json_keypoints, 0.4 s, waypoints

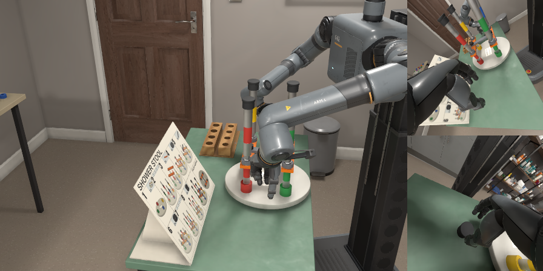R 291 -214 68, 0 0 -100, -77 63 0, 57, tips 16 10 123, 27 84 125, 6 84 125, -13 40 66. L 500 379 250, 0 0 -100, -1 100 0, 49, tips 17 -14 123, 27 -80 125, 6 -80 124, -13 -40 67. Base. Camera 801 1314 916, -12 -88 -46, -99 15 -3
{"right": {"points": [290.5, -213.8, 187.6, 320.7, -238.8, 67.7, 260.9, -189.8, 67.4], "thumb": [16.4, 10.1, 123.4], "index": [26.9, 84.1, 125.0], "middle": [5.6, 83.8, 124.7], "ring": [-13.1, 40.4, 66.4]}, "left": {"points": [500.4, 378.6, 369.8, 500.0, 413.5, 249.9, 500.6, 344.2, 249.7], "thumb": [16.9, -14.0, 123.3], "index": [26.5, -79.8, 124.7], "middle": [5.6, -79.9, 124.4], "ring": [-13.1, -40.2, 66.8]}, "base": [0.0, 0.0, 0.000]}

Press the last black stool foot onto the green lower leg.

{"right": {"points": [290.3, -214.0, 187.8, 320.6, -239.0, 68.1, 261.2, -190.0, 67.6], "thumb": [16.5, 9.8, 123.4], "index": [26.6, 84.1, 125.0], "middle": [5.6, 84.1, 124.1], "ring": [-13.3, 40.4, 66.1]}, "left": {"points": [481.3, 401.0, 352.7, 480.5, 435.9, 232.8, 481.1, 366.9, 232.6], "thumb": [16.8, -14.3, 123.3], "index": [26.7, -80.0, 124.7], "middle": [5.6, -79.8, 124.4], "ring": [-13.3, -40.2, 66.2]}, "base": [0.0, 0.0, -0.001]}
